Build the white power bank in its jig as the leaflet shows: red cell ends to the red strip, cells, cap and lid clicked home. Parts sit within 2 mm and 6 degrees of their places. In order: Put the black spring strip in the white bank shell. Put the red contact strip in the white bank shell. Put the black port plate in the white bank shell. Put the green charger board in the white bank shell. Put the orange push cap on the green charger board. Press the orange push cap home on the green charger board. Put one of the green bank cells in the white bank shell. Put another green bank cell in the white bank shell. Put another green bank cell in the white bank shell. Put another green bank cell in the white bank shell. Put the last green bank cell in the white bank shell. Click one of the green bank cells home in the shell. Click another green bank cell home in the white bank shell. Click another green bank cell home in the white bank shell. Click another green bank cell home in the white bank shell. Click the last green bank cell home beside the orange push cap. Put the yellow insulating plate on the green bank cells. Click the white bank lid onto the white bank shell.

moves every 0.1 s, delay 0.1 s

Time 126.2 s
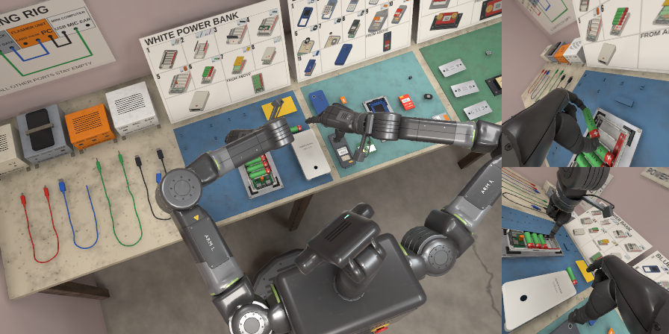C571 R549793385477597513416474548060t515496625i515598626m506544574r490540566l479539560e655739348 L490801374500600500600500492041t515492625i515418625m507455563r490458556l478459551e460735323

L514504498500471500500e535492513
L511505499501477500500e527495509
L506506499500486500500e517500506
L502503499500493500500e507503503
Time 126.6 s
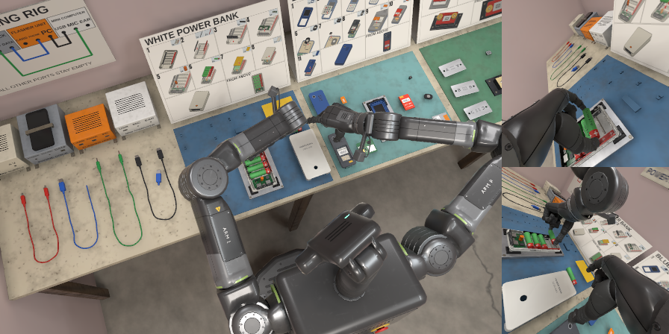C571 R549793385477597513416474548060t515496625i515598626m506544574r490540566l479539560e655738348 L496804374500600500595500530041t515492625i515418625m507455563r490458556l478459551e471733327

L500501499
L500500498500499499500
hold
hold
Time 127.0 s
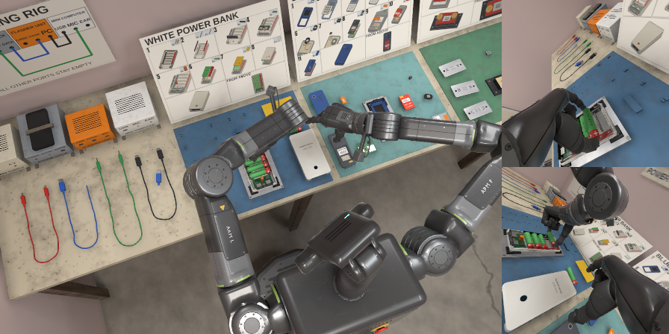C571 R549793385477597513416474548060t515496625i515598626m506544574r490540566l479539560e655738348 L496805374500600500594500534041t515492625i515418625m507455563r490458556l478459551e471734327

hold
L498500498
L498501497501499499500
L498504497
L499506498
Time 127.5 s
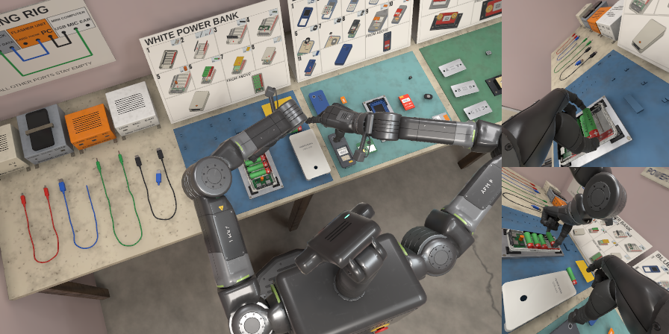C571 R549793385477597513416474548060t515496625i515598626m506544574r490540566l479539560e655738348 L496806373501600501594499535041t515492625i515418625m507455563r490458556l478459551e470734327

L499506498
L500503499
Lt502485499r499499500
hold
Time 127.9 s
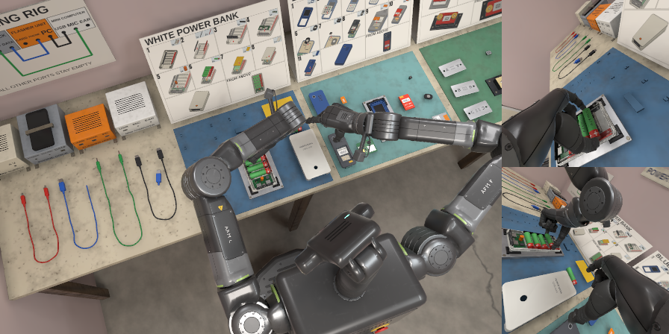C571 R549793385477597513416474548060t515496625i515598626m506544574r490540566l479539560e655738348 L496807373501600500594499535041t515492625i515418625m507455563r490458556l478459551e470735327

hold
L499500499t500493500i500507500
Lt499500500i500501500r501500500
Lt499501500i500499500
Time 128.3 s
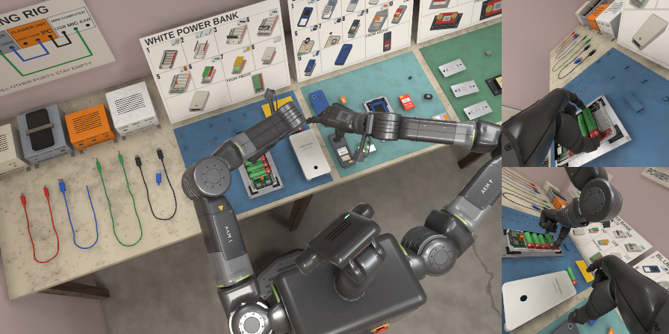C571 R549793385477597513416474548060t515496625i515598626m506544574r490540566l479539560e655738348 L496808373501600500594499535042t516493625i515417625m507455563r490457556l478459551e470735327

Lt499502500i500498500
L500497498t500502500
L500494498t500502500i500497500
L499486498500501500500t500504500i500492500m500501504r499501502l500501502
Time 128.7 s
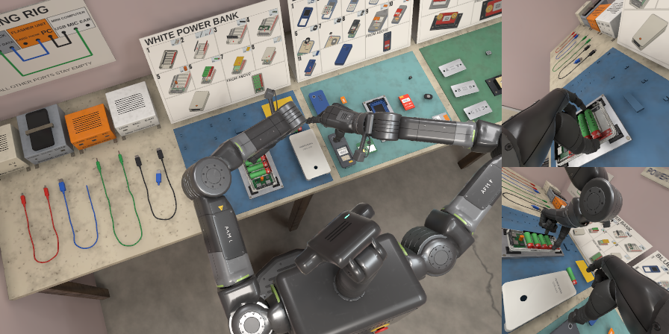C571 R549793385477597513416474548060t515496625i515598626m506544574r490540566l479539560e655738348 L496807373501600500594499535045t515495625i515415625m507455563r491457556l478459551e470735327

L497478498500503500500t500502500m500501506r499500504l500502505
L494472497500507500500i501496500m500500506r500501504e494481492
L490471494500512501500m500500506r500502507e491476489
L485475491500519502500m500500505l501500502e483478485
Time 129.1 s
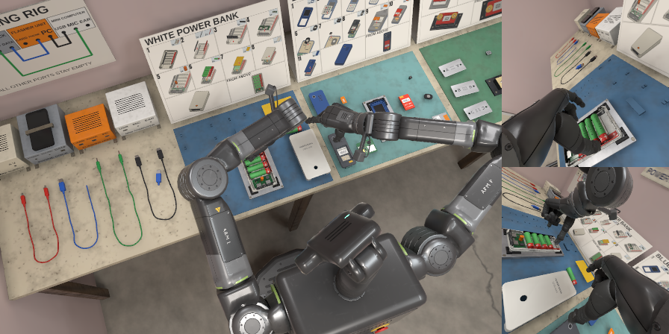C571 R549793385477597513416474548060t515496625i515598626m506544574r490540566l479539560e655738348 L494797372500600500597500526050t515497625i515409625m507456570r490459561l478461556e467728324

L482483489500525503500m500501504r500501504e478482483
R498499500500499500500 L479491488500530504500r500500502l501500502e473485480
R497498500500498499500 L477495488500532504500m500500501l500500502e470487477
R493499502499494497500 L476498486500533504500e467490474
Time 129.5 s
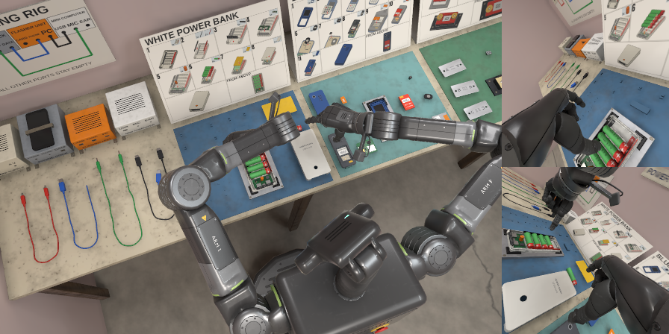C571 R548793385478597512415475547060t515496625i515598626m506544574r490540566l479539560e654738349 L484793367495600501598505481049t515497625i516409625m507457574r490460566l479461559e456721315

R488499505498489496500 L477499486501532504500e465493471
R482499509498483494500 L476499486502532504500e463496467
R478499512498478493500 L476500486502533503500e461499462
R474498513498475492500 L476499486502533503500e460502457
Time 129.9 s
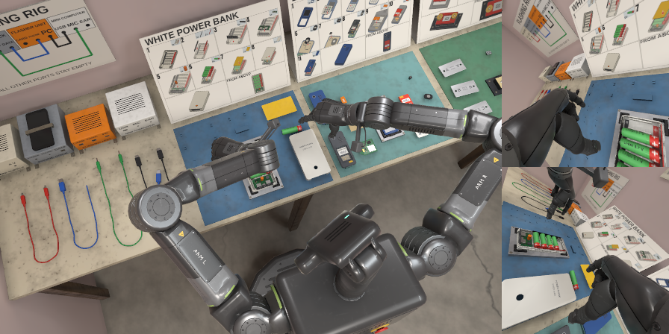C571 R541793389485599504404484525060t515496625i515598626m506544574r490540566l479539560e645735355 L475793362491599507579511439050t515497625i516409625m507456574r490460566l478461559e441719302

R472499512499473491500 L476499486503532503500e460506452
R473502511500473491500 L476499485503532502500e459512445
R475507510500475492500 L476499485503533502500
R479515507500479494500 L476499485504533502500e461533434
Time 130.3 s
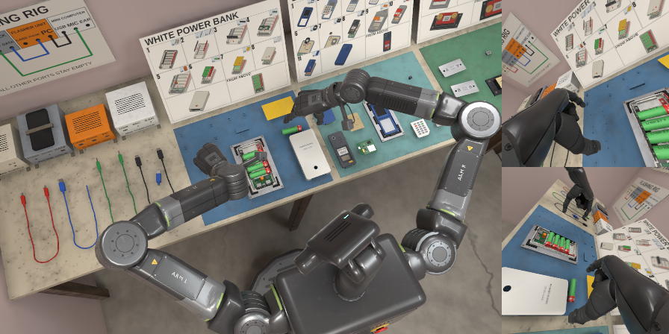C571 R532794394495600500400495493060t515496625i515598626m506544574r490540566l479539560e627738365 L466793358492599513548515414050t515497625i516409625m507456574r490460566l478461559e425723280

R484523505501484495500 L476499486504533501500e467541432
R492526503501491497500 L476500486504533500500e475543431
R497523502501496499500 L476499486504533500500e486537438
R500515501 L478499487504530500500e493530449
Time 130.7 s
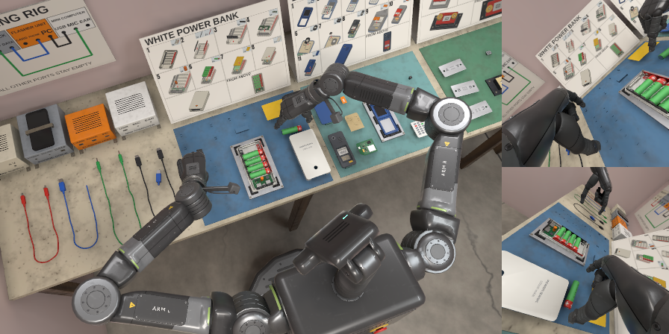C571 R527805395500600500403500477060t515496625i515598626m506544574r490540566l479539560e618744369 L456793352500598521499521402050t515497625i516409625m507456574r490460566l478461559e414739254

R500507500 L480498489504527500500e498523462
R501503500500500500500 L483499492503523500500
L486499494503519500500
R501499500 L491498496502513500500
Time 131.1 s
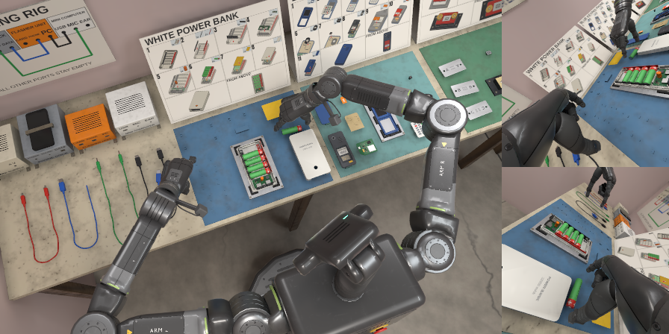C571 R527807396500600500403500477060t515496625i515598626m506544574r490540566l479539560e618746369 L450793349507597524473525407050t515497625i516409625m507456574r490460566l478461559e414746242

L496498497501507500500
L499498498500504500500
hold
L501499499500500500500
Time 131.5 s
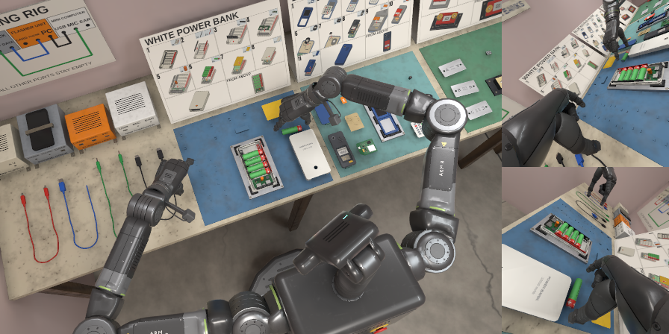C571 R527807396500600500403500477060t515496625i515598626m506544574r490540566l479539560e618746369 L448793349509597524466526409050t515497625i516409625m507456574r490460566l478461559e414747241

R501499499
hold
R502500499t500503500i500497500
R502502499500499500500t500504500i500495500
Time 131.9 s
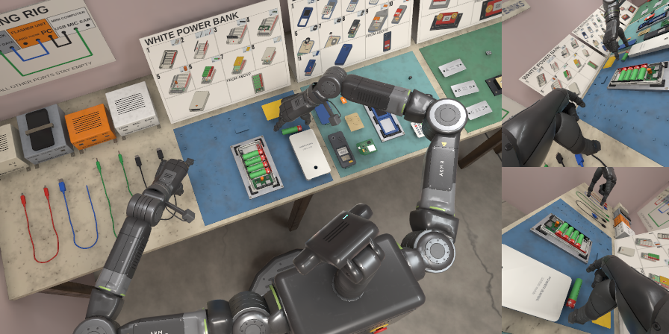C571 R527807395500600500403500477060t515496625i515598626m506544574r490540566l479539560e618746369 L448793348509597524467526409050t515497625i516409625m507456574r490460566l478461559e414747240

R502505499500498500500t500504500
R502510500500498500500t500504500i500496500
R502513500t499505501i500495501
R502512499500499500500t499499500i500501500
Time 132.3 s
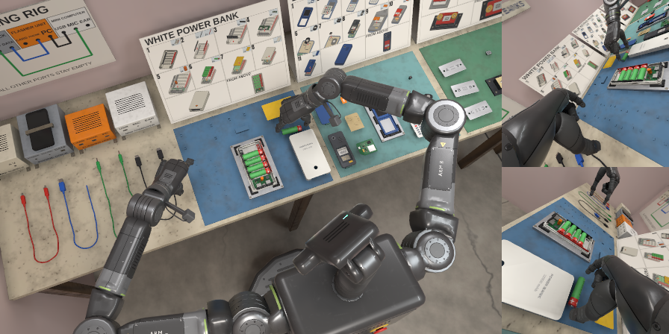C571 R528811396500600500403500475051t515502625i515591626m506544574r490540566l479539560e617748369 L448793348509597524467526409050t515497625i516409625m507456574r490460566l478461559e414747240

R501507499t500503500i500497500
Rt501515500i501485500m500500498r500500498l500500498
Rt502529498i502471498m500500497r500500497l501500497
Rt500497499i500504499m500500501r500500501l500500501
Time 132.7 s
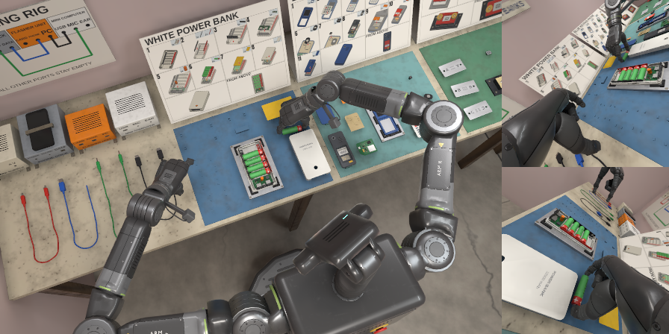C571 R528813395500600500403500474040t515509625i515583626m506544572r490540564l479539558e617749369 L448793348509597524467526409050t515497625i516409625m507456574r490460566l478461559e414747240

Rt499493499i499509499m500500502r500500502l500500502
Rt499491499i499510499l500500502
Rt500495499i500505499
R502499500t500499500i501500500
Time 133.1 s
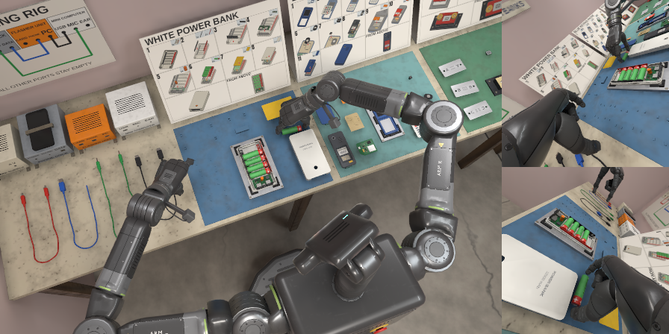C571 R528813395500600500403500474052t515501624i515593625m506544574r490540566l479539560e617749369 L448793348509597524467526409050t515497625i516409625m507456574r490460566l478461559e414747240

Ri500499500
R502499500i500499500
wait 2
Rt500501500i500498500
Rt500505500i500493500
hold
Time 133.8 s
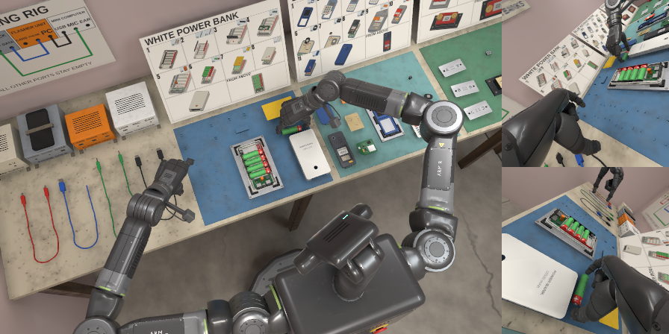C571 R528813396500600500403500474048t515503624i515589625m506544574r490540566l479539560e617749369 L448793348509597524467526409050t515497625i516409625m507456574r490460566l478461559e414747240

Rt500505500i500494500
Rt500505500i500494500
Ri500499500
Rt500503500i500496500
Rt501508500i501491500m500500498r500500498l500500498
Rt501513499i501485499m500500497r500500497l501500497
R501497499t501515499i501485499m500500497
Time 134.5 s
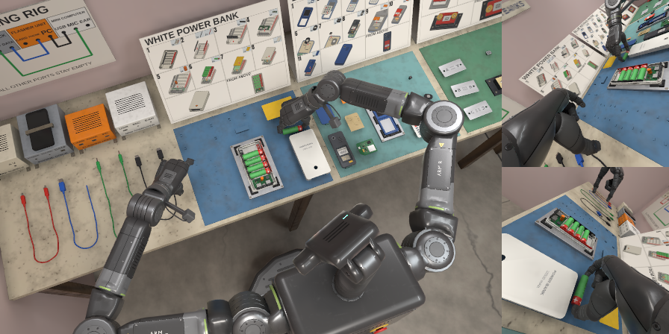C571 R528813396500600500403500474041t515508624i515583625m506544573r490540565l479539559e617749369 L448793348509597524467526409050t515497625i516409625m507456574r490460566l478461559e414747240

R501495499t501516499i501484499m500500497r500500497l501501497
R501489499m500500497r500500497
R500483499m500500497l500500498e500490499
R496478497m500500497r500500497l500500498e497487499
